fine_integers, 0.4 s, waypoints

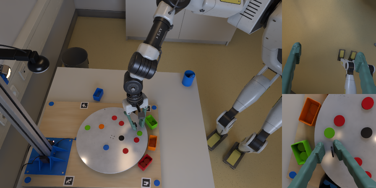R 707 -349 79, 7 23 -97, 95 -31 0, 20. L 525 401 290, 0 0 -100, 0 -100 0, 124. Camera 1047 -36 950, -44 -40 -81, -72 69 5
70721,-34942,7911,-24160,-17526,-2941,2019,52451,40139,28952,31414,8,17,12400

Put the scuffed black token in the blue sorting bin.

70720,-34941,7713,-24166,-17538,-2947,25,52527,40103,28932,31416,8,6,12400
